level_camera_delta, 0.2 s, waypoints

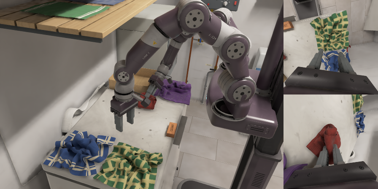R 57 762 1159, -47 67 -57, -43 -74 -51, 19. L -51 582 691, 0 100 0, -64 0 -77, 50. Base. Camera 812, 1 54 84, 100 -2 0

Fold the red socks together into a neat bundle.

R500498500500500500510 L500500500 B500500500
